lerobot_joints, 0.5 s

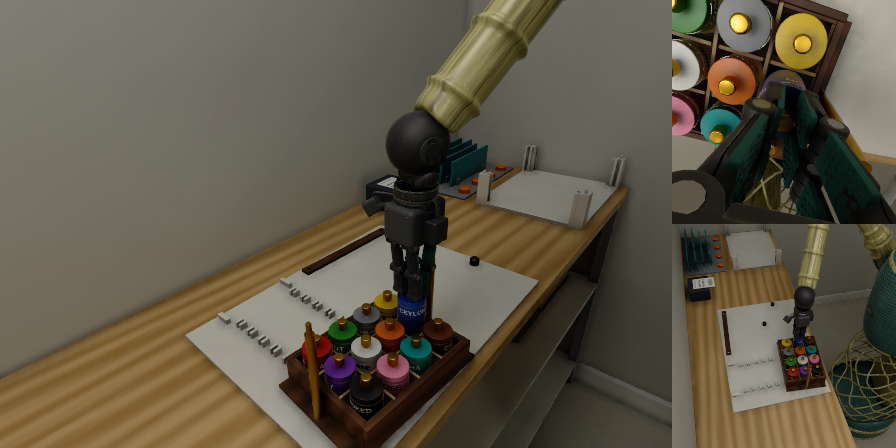R joints 143 6 43 121 -44 -42 68, 547 62 1006, 1 1 -100, 4 -100 -1, 11. Torso joints 624. Base. Camera 187 482 1390, 71 -54 -44, -63 -78 -6
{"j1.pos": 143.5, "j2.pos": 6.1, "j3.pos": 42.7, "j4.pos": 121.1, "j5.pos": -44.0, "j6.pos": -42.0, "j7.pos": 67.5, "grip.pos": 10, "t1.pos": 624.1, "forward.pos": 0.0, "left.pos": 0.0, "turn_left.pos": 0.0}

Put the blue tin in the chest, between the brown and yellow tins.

{"j1.pos": 141.0, "j2.pos": 3.7, "j3.pos": 40.6, "j4.pos": 121.6, "j5.pos": -46.8, "j6.pos": -37.7, "j7.pos": 69.8, "grip.pos": 0, "t1.pos": 624.1, "forward.pos": 0.0, "left.pos": 0.0, "turn_left.pos": 0.0}
